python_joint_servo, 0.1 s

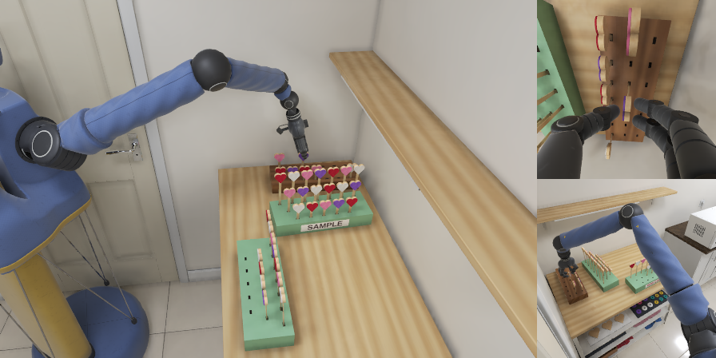R joints -43 130 12 81 -53 18 80, 800 -797 173, 14 -23 -96, 84 54 -1, 21, tips 0 -22 176, 15 21 178, -15 21 178. Torso joints 698. Base. Camera -531 -1324 1119, 70 37 -61, 47 -88 0
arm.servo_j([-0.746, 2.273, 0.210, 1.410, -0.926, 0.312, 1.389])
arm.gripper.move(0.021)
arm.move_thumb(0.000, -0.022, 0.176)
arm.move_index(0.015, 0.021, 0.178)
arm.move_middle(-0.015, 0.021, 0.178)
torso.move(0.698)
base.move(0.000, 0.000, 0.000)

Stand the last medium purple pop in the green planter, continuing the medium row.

arm.servo_j([-0.754, 2.268, 0.212, 1.414, -0.918, 0.303, 1.392])
arm.gripper.move(0.012)
arm.move_thumb(0.000, -0.018, 0.176)
arm.move_index(0.015, 0.017, 0.178)
arm.move_middle(-0.015, 0.016, 0.178)
